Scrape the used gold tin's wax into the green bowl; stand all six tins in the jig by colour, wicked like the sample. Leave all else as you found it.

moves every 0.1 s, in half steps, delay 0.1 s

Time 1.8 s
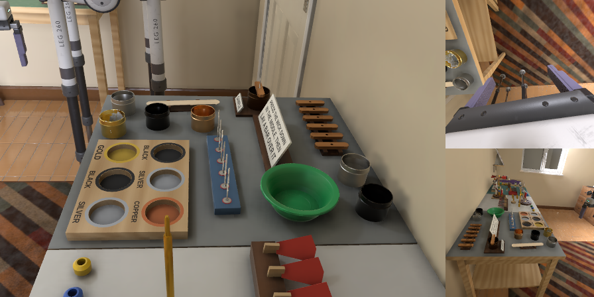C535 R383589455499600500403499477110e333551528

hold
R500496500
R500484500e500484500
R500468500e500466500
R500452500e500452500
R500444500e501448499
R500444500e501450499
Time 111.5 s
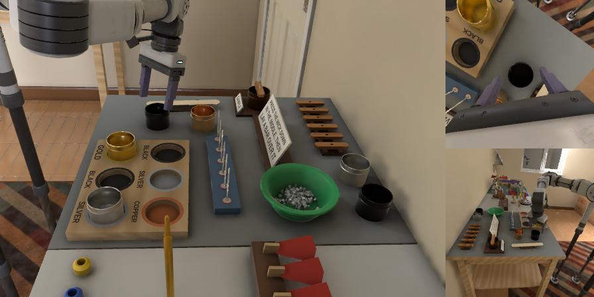C535 R467613465483596480425500566080e446543394

R503544500e503530503
R501536501
R500524500
R500510500
R500504500
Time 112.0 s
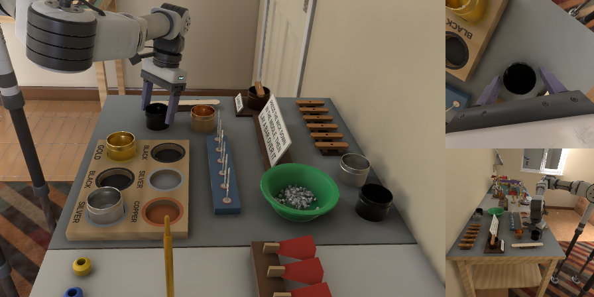C535 R468623466483596480425500566080e447549395

hold
R500500500500500500475
hold
hold
hold
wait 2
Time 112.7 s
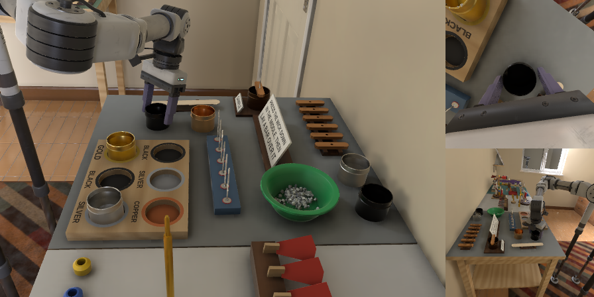C535 R468624466483596480425500566065e447549395

hold
hold
R499480487500500500496
R495460472
R489446444
R485444422
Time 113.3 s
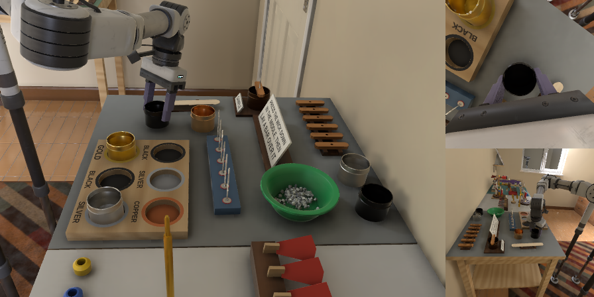C535 R468620463483596480425500566059e445547393

R482448407e399462441
R481454403500502500500
R480464399
R480472396500500500500
R478478394
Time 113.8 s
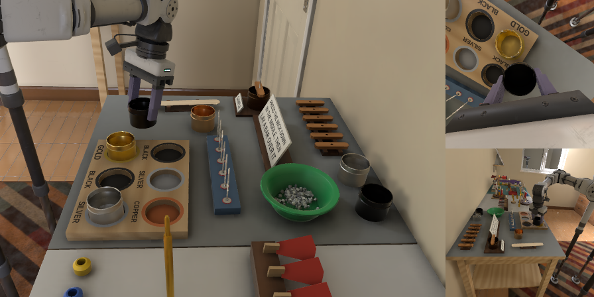C535 R463608441483597481425500566059e420537380

R478486394e394490483
R480504396e401498488
R481522400e415506494
R485536416
R487546436
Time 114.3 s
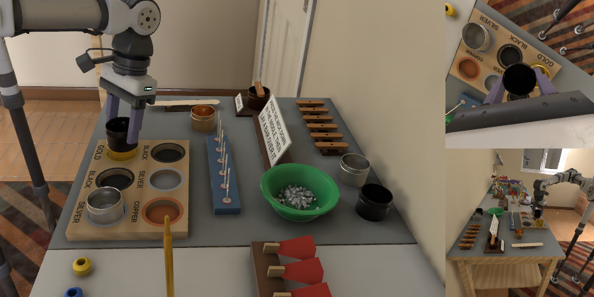C535 R457607414483597481425500566059e394534376

R492542459
R495532474
R499516490
hold
hold
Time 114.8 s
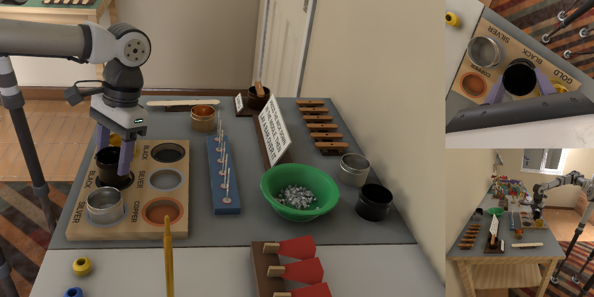C535 R455615404483597481425500566059e388538376

hold
R500500500
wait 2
R499506501
R500512503
R500522503
R501526501
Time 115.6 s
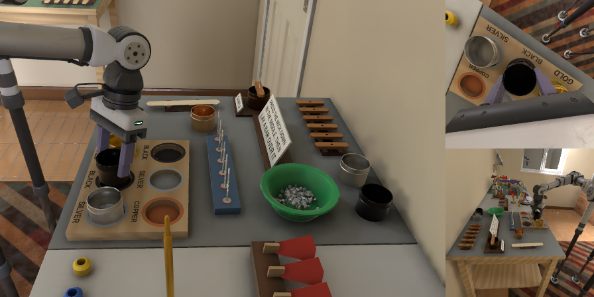C535 R455617404483597480425500566059e388538376

R500524500
R500518500500500500516
R500510500
hold
hold
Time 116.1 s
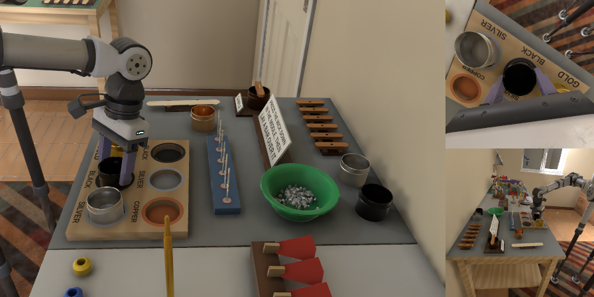C535 R455622405483597481425500566067e389541375

hold
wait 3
R500488500
R500476500
R499460499
R504452504500500500505e499482501
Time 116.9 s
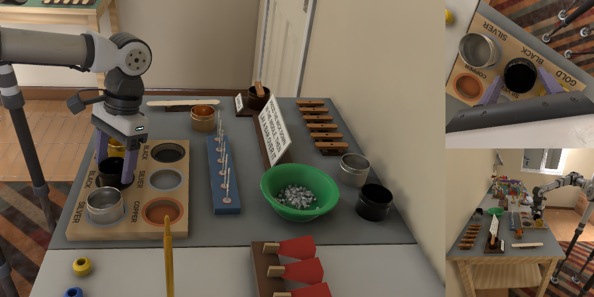C535 R455619405483597481425500566075e389540375

R524458538503500497500
R548472573506500495500
R563488594509500492500
R566498600509500492500
R567504602510500493500
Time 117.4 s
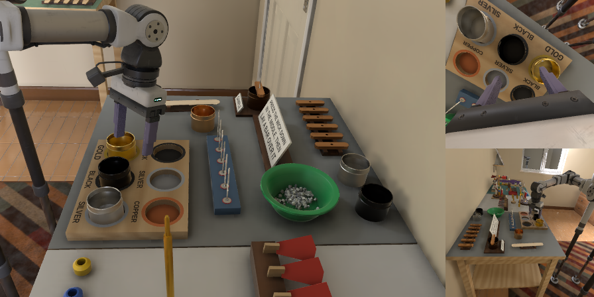C535 R465611419487598485425500566080e398538376

R567506602512500492500
R567506602510500490500
R567506602509500492500e597528530
R567506602509500492500
R567506599510500490500
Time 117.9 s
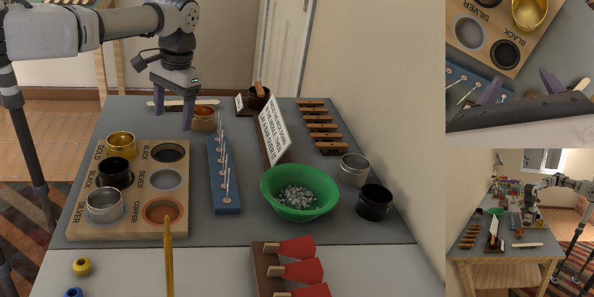C535 R482612445493600493425500566080e424544381

R560502591509500492500
R552502580507500493500
R540502558506500495500
R527502538504500496500
R512502519503500497500
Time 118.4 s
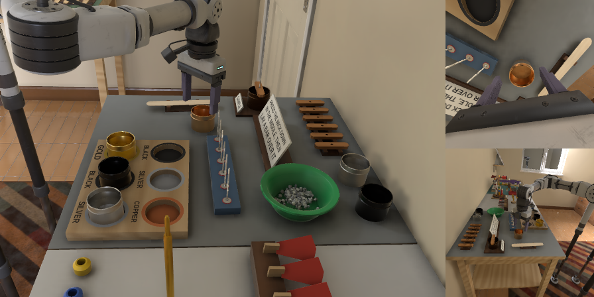C535 R495613464499600499425500566080e443548391

R504500507
hold
hold
hold
R501516501
R504532504
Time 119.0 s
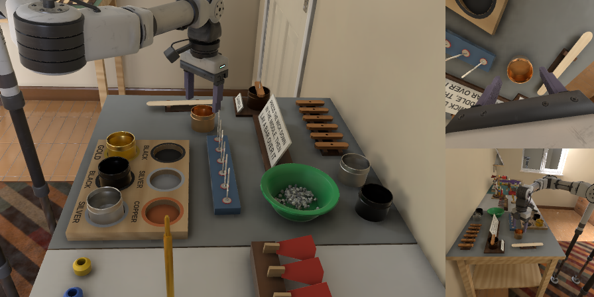C535 R496613466500600500425500566080e445549393

R503544506e504532507
R501544501e500528503
R500536500e499520501
R500526500
R500512500
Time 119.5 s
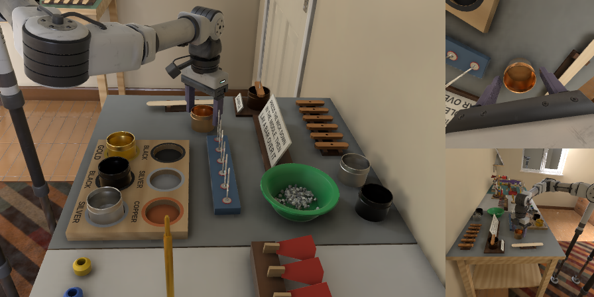C535 R497623467500600500425500566080e445555394

hold
hold
R500500500500500500475
hold
hold
hold
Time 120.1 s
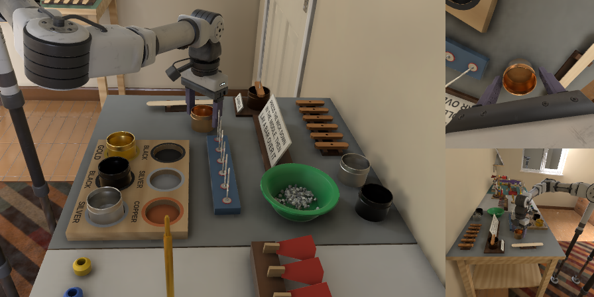C535 R497624467500600500425500566070e445555394

hold
hold
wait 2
R499472490
R497446476
R492424450
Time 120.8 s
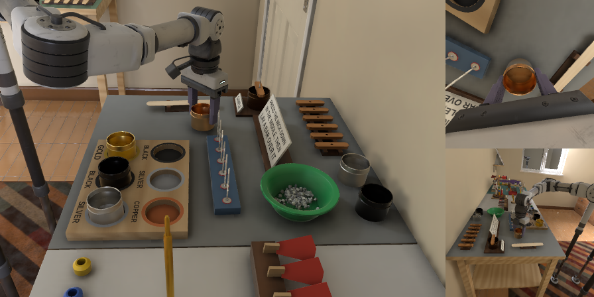C535 R497621465500600500425500566059e445554393

R487424427
R484438403
R481462392e415480456
R480486385e411494460
R480504385e412502467
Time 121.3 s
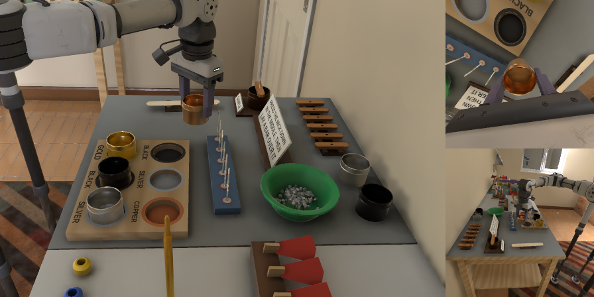C535 R493606444500600500425500566059e429545384

R479514383e413504471
R479520383e416510477
R480522382
R482520383
R480520385
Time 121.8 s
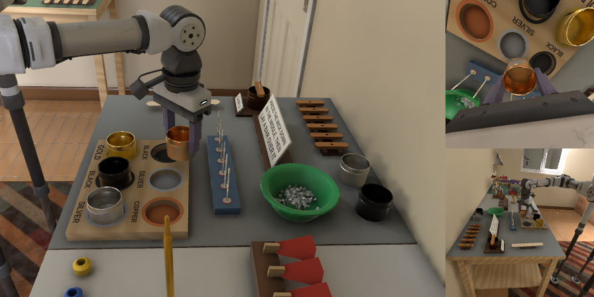C535 R488610414500600500425500566059e408547377

R480520385
R481518395
R485516407
R488512432
R492508453
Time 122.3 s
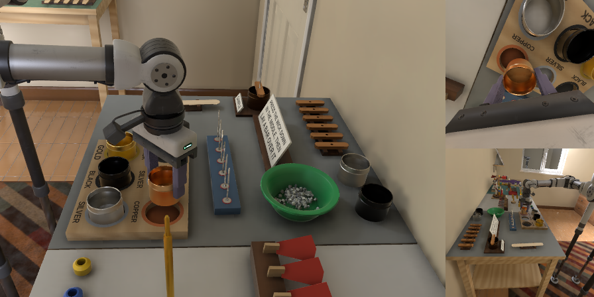C535 R483615388499600500425500566059e395548375

R495504477
hold
hold
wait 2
R501506501
R503514503
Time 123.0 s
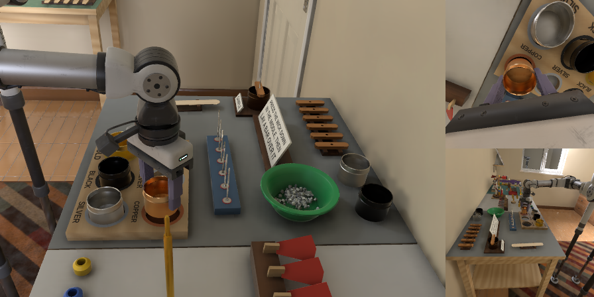C535 R482615383500600500425500566059e393548375

R503524503
R501526501
R500524500
R500520500501500499515
hold
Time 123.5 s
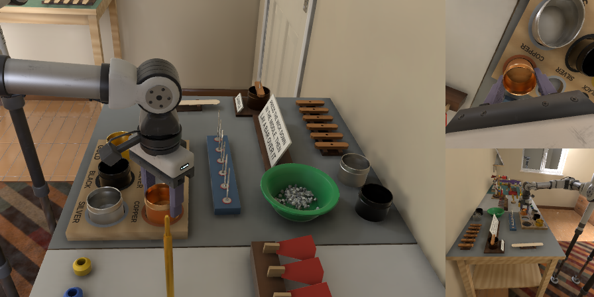C535 R483620384499600500425500566059e394550375

hold
hold
hold
hold
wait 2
R500488500
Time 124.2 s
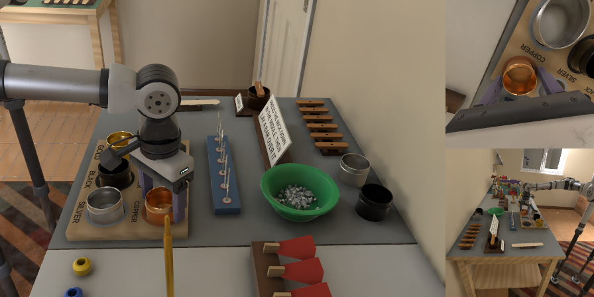C535 R483622384500600500425500566074e394551375

R500474500e497496500
R500460500
R503452500500500500506
R520452506497496500500
R538458514494490500500
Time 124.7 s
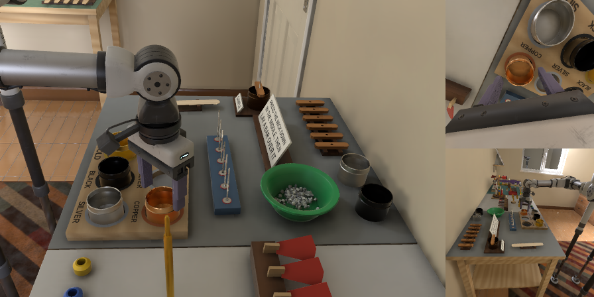C535 R483613384500600500425500566074e393549375

R556468519490480501500
R566472521486472502500
R577474527483466502500
R585474530482464501500
R589476532482466501500
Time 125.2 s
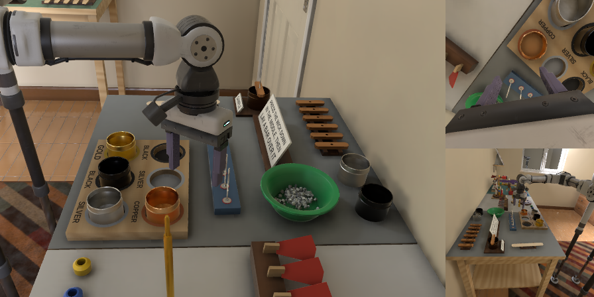C535 R499605389500599489412505548080e409542377

R591476530482466501500
R591482530482466501500
R591488530482466501500
R591496530483466499500
R591502530483466499500
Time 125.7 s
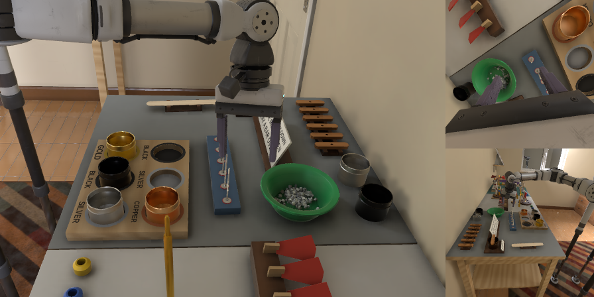C535 R522601397504597474402509519080e432536385

R591510530483466499500
R592516532482464501500
R591522533482464501500
R591524533482466501500
R592524532483466499500
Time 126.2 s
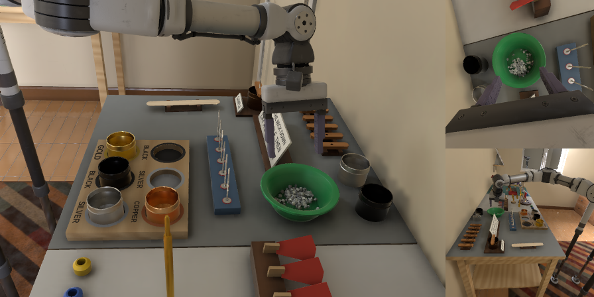C535 R545604405513592462401509487080e451537398

R592524532483466499500
R594524533482464498500
R591524533480466499500
R585524530483468499500
R577522527486472499500
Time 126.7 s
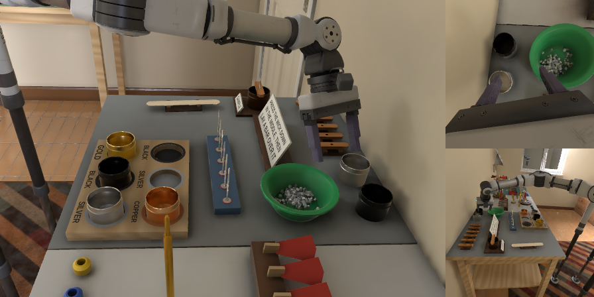C535 R569610414525585454410503457080e467542416

R559516519489478500500
R541510514492484500500
R520504506
hold
hold
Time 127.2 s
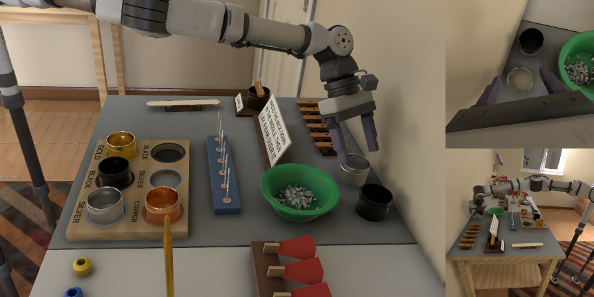C535 R580612418532582452417500445080e474547430

hold
hold
R503516503
R505532506
R505544506
R503540503
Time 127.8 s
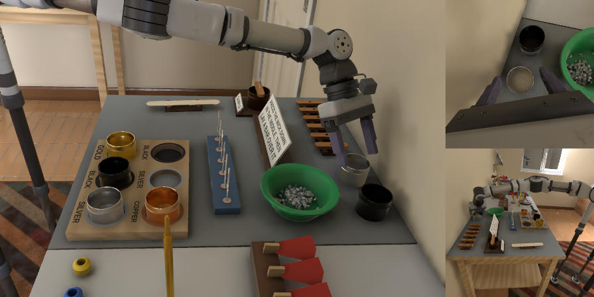C535 R580615418532582452417500445080e475549431

R500534500
R500524500
hold
hold
R500500500
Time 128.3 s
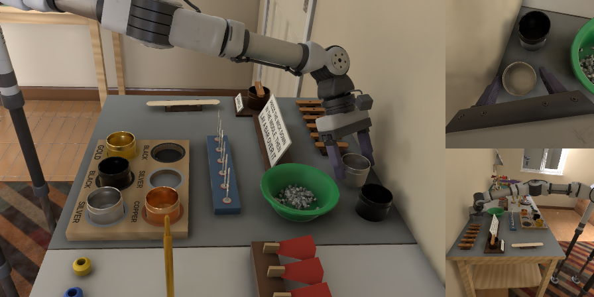C535 R581623418532582452417500445080e475554434

R500500500500500500475
hold
hold
hold
hold
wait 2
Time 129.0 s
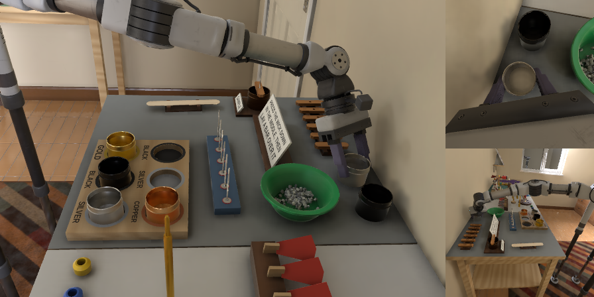C535 R581623418532582452417500445058e475554434

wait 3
R487476498
R472452496
R442434488500504500500e461448414
R417434487501508501500
R401438485501510501500
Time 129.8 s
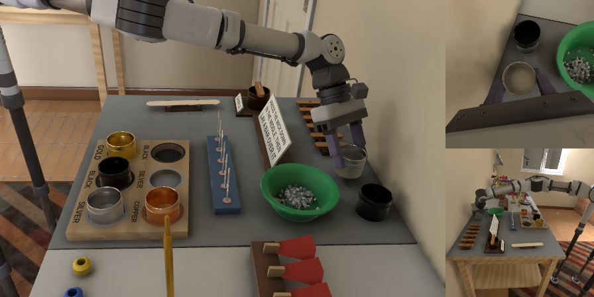C535 R575615418532582452416500445058e472547424

R396442485501508501500
R390452485501508501500
R387458484501508501500
R385466484501510501500
R383470483500512500500e429466444
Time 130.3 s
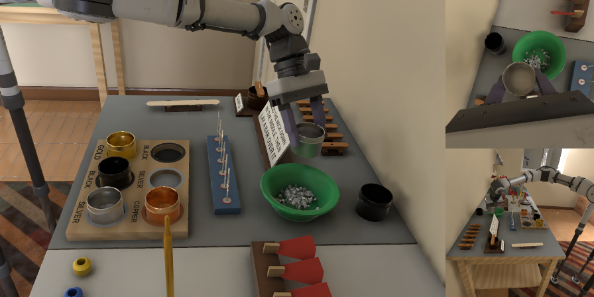C535 R549602414529582450413500451058e455533402

R383476483499512501500
R383478483500510503500
R383482483501510501500
R383488483500510500500
R383506483500510500500
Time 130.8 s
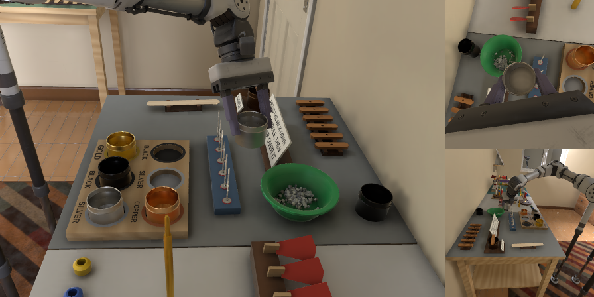C535 R519595410524582448409500458058e435524389

R387524484501510501500e428500469
R394548486501510501500e433516469
R406566487501508501500e447526475
R421572489499506501500e463530480
R438566492500504500500
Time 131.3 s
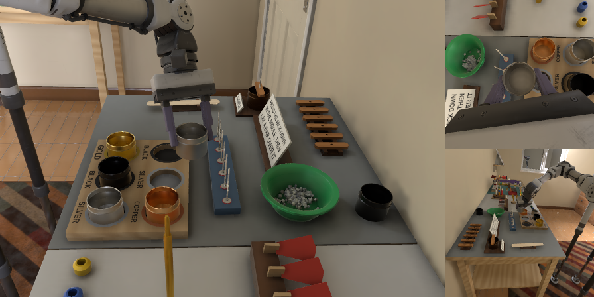C535 R492603406520582446406500465058e417524382

R455552495500504500500
R470536497
R485518498
hold
hold
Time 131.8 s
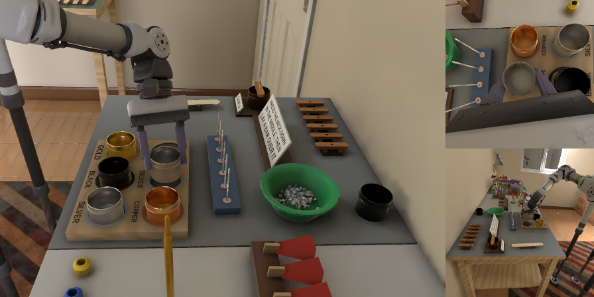C535 R482615405519582445405500468058e413529379

hold
hold
R500516500
R499530501
R499534501
R499528501500500500516
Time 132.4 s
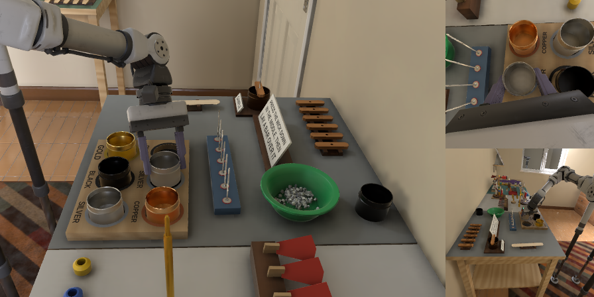C535 R481619405519582445405500468058e414531379

R500516500
R500506500
hold
hold
hold
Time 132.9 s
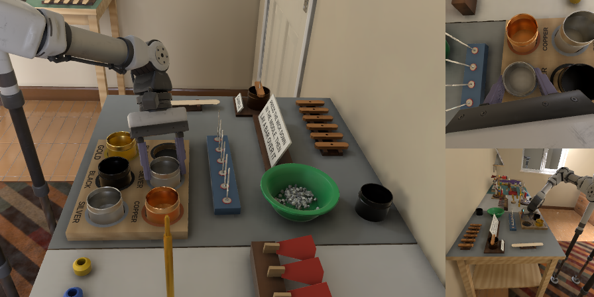C535 R481622405519582445405500468066e415533379

hold
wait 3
R500488500
R500476500
R500460500
R506450497500500500506e489472502
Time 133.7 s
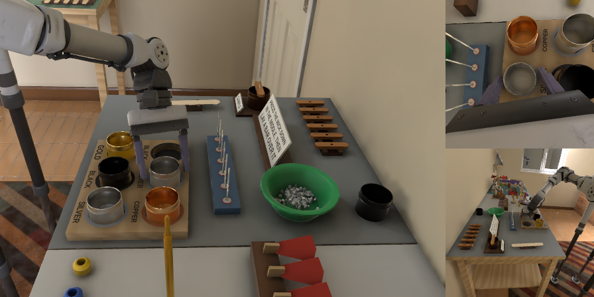C535 R481619405519582446405500468074e414532379

R536440494500492500500e493468504
R570438490501486501500
R597448489500480500500
R608462487500476500500
R612474486500474500500
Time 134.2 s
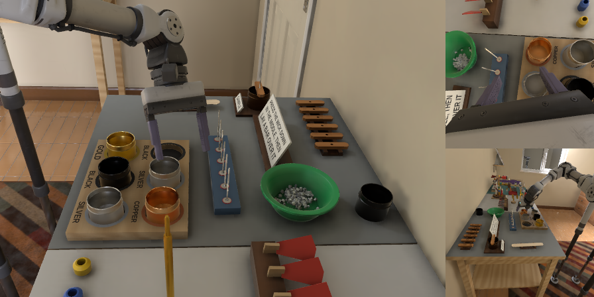C535 R493606404523582447408500460080e415524381

R615478486500474500500
R617488487500474500500e549516515
R618496486499474499500
R617506485500474497500
R617514487501474499500
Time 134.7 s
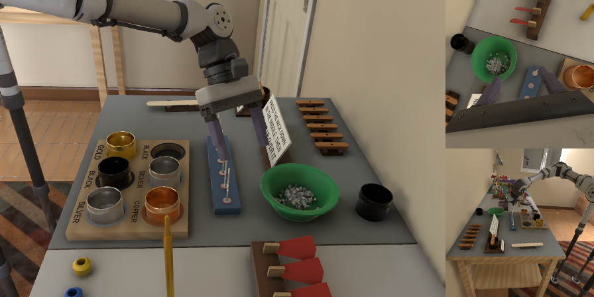C535 R522601400533582454420499441080e428525385

R614520487500474500500
R614526487499474499500
R614528487499474499500
R614528487500474500500
R612528489500474500500
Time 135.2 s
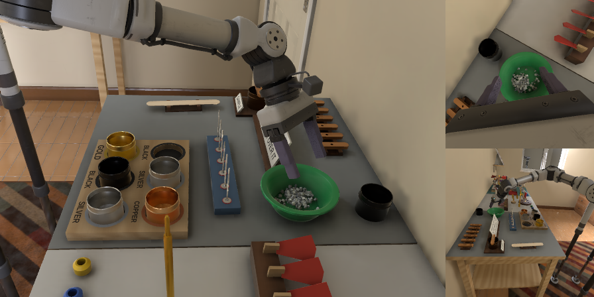C535 R551605397543582462435500424080e443534392

R611528487500474497500
R602526490500476497500
R587522490499480499500
R562516494499486499500
R541512494500490500500
